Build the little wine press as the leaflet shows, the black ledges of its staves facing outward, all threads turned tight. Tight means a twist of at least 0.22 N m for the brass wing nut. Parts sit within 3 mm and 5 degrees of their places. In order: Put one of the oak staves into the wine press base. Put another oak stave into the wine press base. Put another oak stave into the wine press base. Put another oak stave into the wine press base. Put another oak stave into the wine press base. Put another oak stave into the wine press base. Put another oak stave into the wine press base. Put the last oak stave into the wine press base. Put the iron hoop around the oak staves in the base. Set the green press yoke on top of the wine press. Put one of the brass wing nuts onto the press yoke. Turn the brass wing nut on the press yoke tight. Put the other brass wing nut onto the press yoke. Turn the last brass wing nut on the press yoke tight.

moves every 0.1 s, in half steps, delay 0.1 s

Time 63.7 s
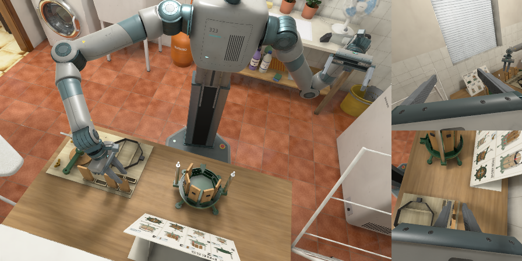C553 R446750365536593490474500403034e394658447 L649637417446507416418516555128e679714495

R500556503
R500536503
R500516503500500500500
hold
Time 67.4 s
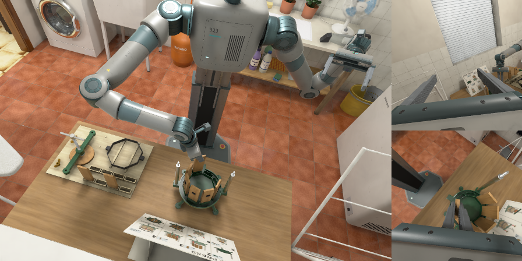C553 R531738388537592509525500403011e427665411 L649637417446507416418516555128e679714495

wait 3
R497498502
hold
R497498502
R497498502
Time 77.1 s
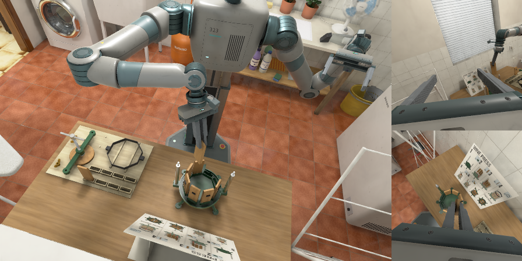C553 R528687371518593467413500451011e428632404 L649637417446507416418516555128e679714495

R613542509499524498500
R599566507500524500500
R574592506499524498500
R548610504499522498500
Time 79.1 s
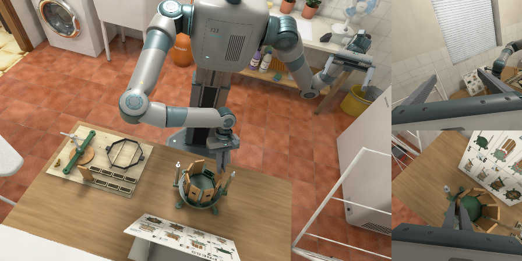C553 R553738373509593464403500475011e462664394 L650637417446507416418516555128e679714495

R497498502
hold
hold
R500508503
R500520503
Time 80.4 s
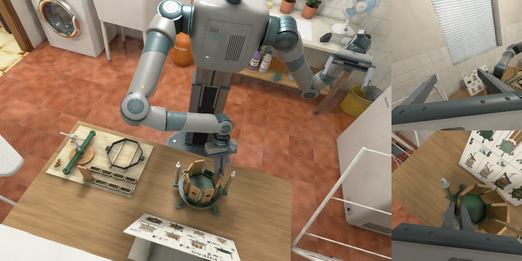C553 R552748373510593464403500474013e462670396 L650637417446507416418516555128e679714495

hold
R500494503
R500476503
R498454501e497468490
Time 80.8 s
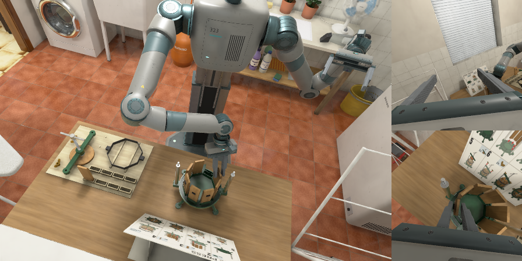C553 R552748373509593464403500475026e462670396 L650637417446507416418516555128e679714495

R491428502499496498500e486450488
R480412503497490500500e470438490
R452408503494484499500e438434501
R427412502494480499500e408430513
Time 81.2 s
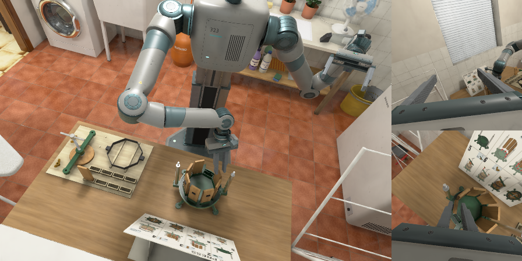C553 R551738373511592464404500472026e460663394 L650637417446507416418516555128e678714495

R404424504495478496500
R389438505495478496508
R382452505495478496500
R379460504493478498500e368458577
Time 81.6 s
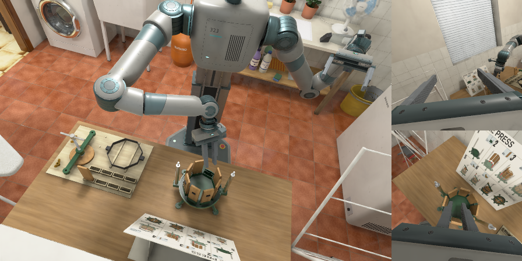C553 R536724373517591462408500460034e440652399 L649637417446507416418516555128e679714495

R378470503493478498500e367458590
R376476504495478496500
R375482505496480498500
R373486506495480496500
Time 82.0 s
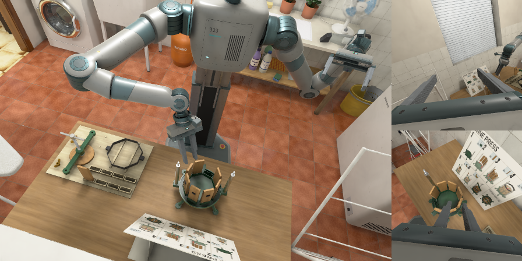C553 R515718373524589461415500448034e416645415 L650637417446507416418516555128e679714495

R375490505495478496500e398472625
R373494506495478496500e410476628
R374496504495478496500e424478626
R375498505495478496500e437484621
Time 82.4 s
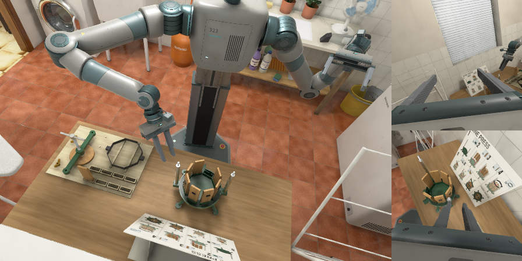C553 R492716374531587462423500437034e397640437 L649637417446507416418516555128e679714495

R375504505495478496500e448488612
R375508505495478496500e459490602
R376510504495478496500
R376510504495478496500
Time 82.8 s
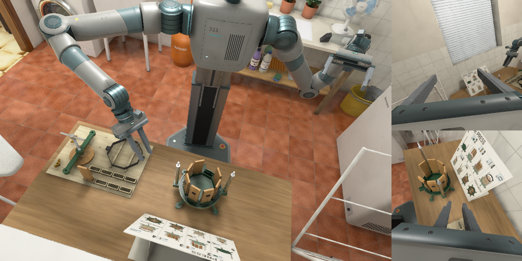C553 R469717375539585464432501427034e386638458 L649637417446507416418516555128e678714495

R378516506496478495500
R379518507496478495500
R379522507496476495500
R380526506494476495500
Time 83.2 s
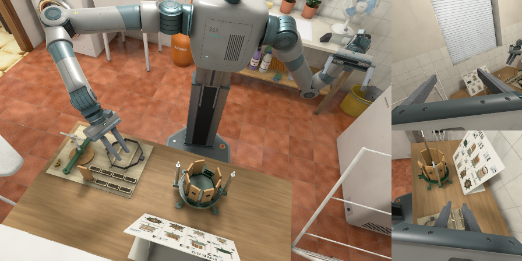C553 R447720375546583468442501419034e383638471 L649637417446507416418516555128e679714495

R382534508495478494500
R385538505496478495500
R388546506496478495500
R392554505496478495500
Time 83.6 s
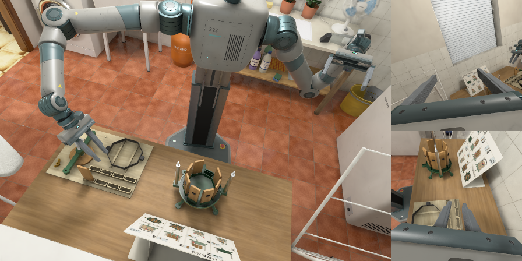C553 R425725376554580473454501411034e382641473 L649637417446507416418516555128e679714495

R402568508496478495500e516534444
R413578507496478495500
R438580506496480498500
R464572504497484500500
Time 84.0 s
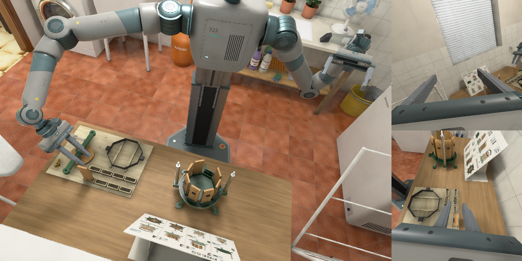C553 R407737377560577480467501406034e385647465 L649637417446507416418516555128e679714495

R485548503
hold
R500504503500500500500
hold
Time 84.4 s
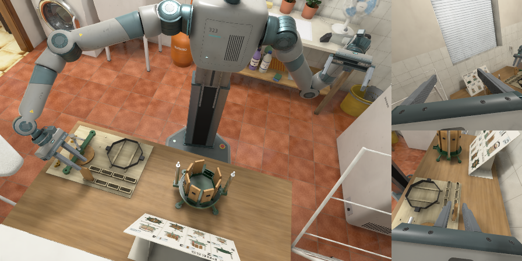C553 R402747377562576483474500404034e388654458 L649637417446507416418516555128e679714495

hold
hold
R501498502
hold
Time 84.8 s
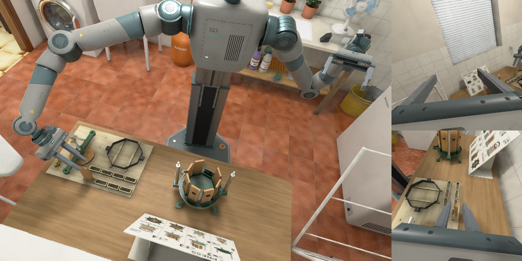C553 R402747377563576483474500404034e389654457 L649637417446507416418516555128e679714495

R502496503
R504496502
hold
hold
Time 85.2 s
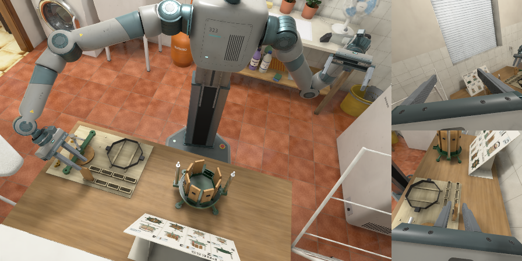C553 R402747377562576483473500404034e389654457 L649637417446507416418516555128e679714495

hold
R501522502
R501546502
R503560500500498503500
R503554500
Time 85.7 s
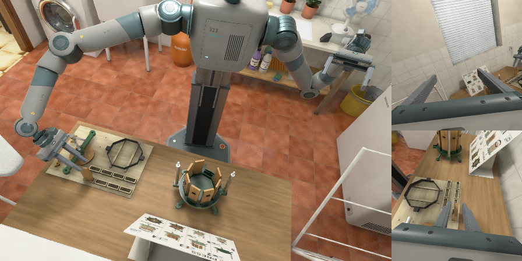C553 R402751377563576483474500404034e390656456 L649637417446507416418516555128e679714495

R503534500
R500516503
hold
hold
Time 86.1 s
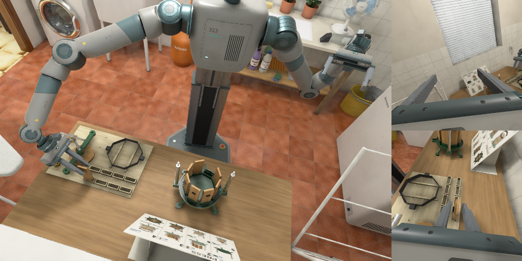C553 R402758377562577484474500403034e392661453 L649637417446507416418516555128e679714495

hold
R501498502500500500466
hold
hold
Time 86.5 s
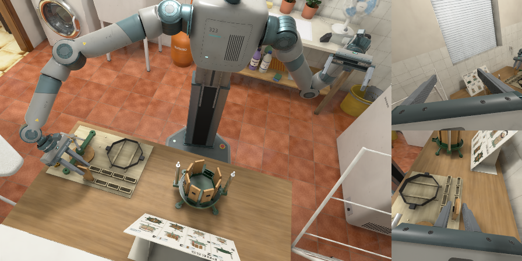C553 R402758377562577483474500403033e392661453 L649637417446507416418516555128e679714495

hold
R501484502
R501462502
R507434500
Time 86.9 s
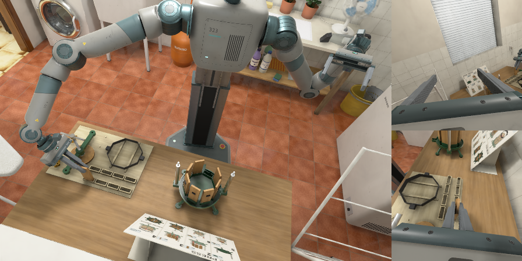C553 R402758377562577484474500403011e392661453 L649637417446507416418516555128e679714495

R517408500500502500500e475440533
R536392498500504500500
R558386497500504500500
R578390498499504498500
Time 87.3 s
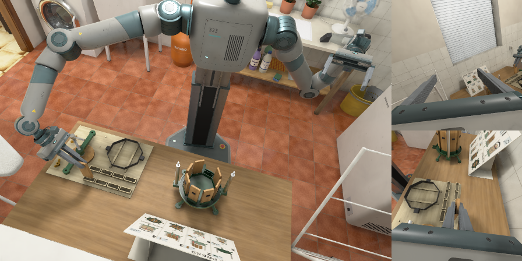C553 R405744377561577483473500404011e387651459 L649637417446507416418516555128e679714495

R591396495500506497500
R598404495500506497500
R604410493500506497500
R610416494499504498500
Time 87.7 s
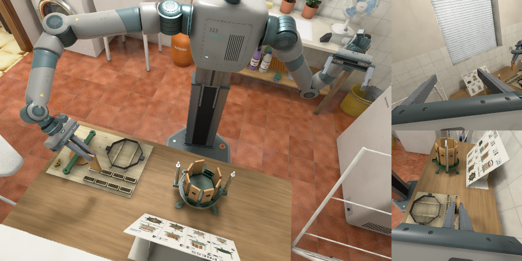C553 R417728376561577481470500405011e384643468 L649637417446507416418516555128e679714495

R612420494499504498500
R616424496499504498500e499476496
R618428495500506500500e502476486
R619434497500506500500e505478476
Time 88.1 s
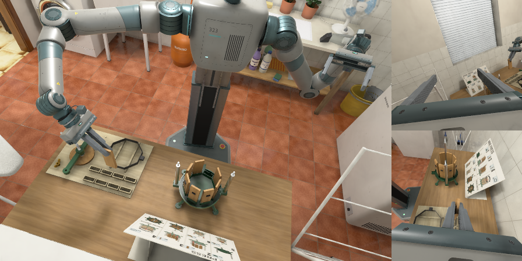C553 R437713374560577479467500406011e383639469 L649637417446507416418516555128e679714495

R621438496502506499500e508484467
R622440497500506497500e511484457
R625442498e517482448
R626448499499504498500e517478445
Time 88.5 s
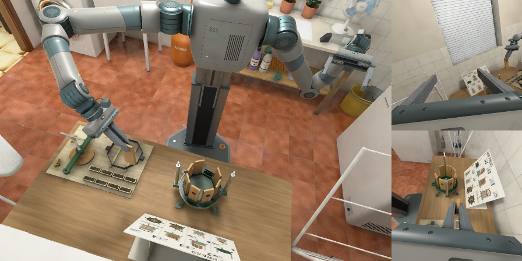C553 R461700373559577477463500407011e385635464 L649637417446507416418516555128e679714495

R627452501499506498500e523476436
R628456502e532474425
R628460502500506500500
R631466503500506500500
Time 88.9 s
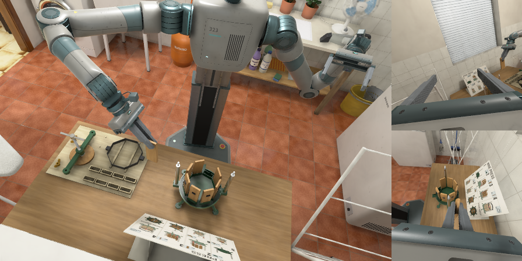C553 R481693372558577475460500408011e388631453 L649637417446507416418516555128e678714495

R632470505499506498500
R635478508499506498500e562470402
R633486512
R632498517500506500500
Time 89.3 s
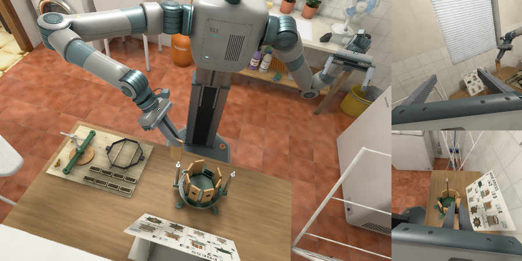C553 R507687372557577472457499410011e397626436 L649637417446507416418516555128e679714495

R631510520500506497500
R625530525500506497500
R612552532500506497500
R591576540499506498500e576564427
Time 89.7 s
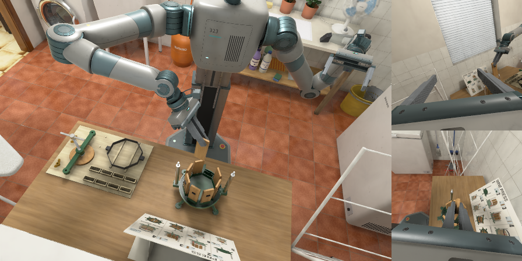C553 R531689375556577470454500411011e412625418 L650637417446507416418516555128e679714495

R568596545499506498500e561588448
R541610542499506498500e540602470
R518622534e521612492
R504628522e512608506
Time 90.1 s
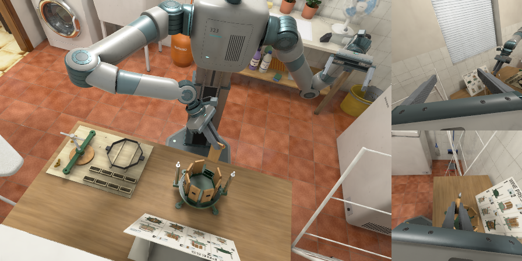C553 R545705382556577468451500413011e424639407 L650637417446507416418516555128e679714495

R498630511
R496624505
R497606502e506578518
R498574504
